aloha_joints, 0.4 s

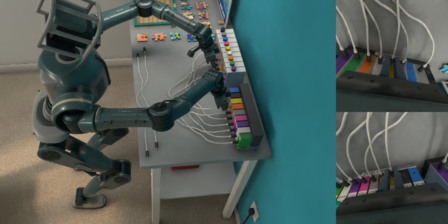R joints 101 14 -109 61 -87 68 -133, 645 -92 54, 33 0 -94, -1 100 0, 11. L joints 97 25 -101 67 86 -71 44, 646 162 53, 34 0 -94, -1 100 0, 11. Torso joints 262. Base. Camera 261 -1014 1348, 9 57 -81, 99 -11 3
[1.698, 0.433, -1.767, 1.162, 1.494, -1.234, 0.771, 0.10, 1.758, 0.244, -1.895, 1.065, -1.524, 1.185, -2.318, 0.10, 0.262, 0.000, 0.000, 0.000]

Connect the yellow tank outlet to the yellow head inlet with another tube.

[1.679, 0.402, -1.761, 1.082, 1.458, -1.179, 0.736, 0.00, 1.736, 0.213, -1.895, 0.977, -1.554, 1.135, -2.359, 0.00, 0.262, 0.000, 0.000, 0.000]
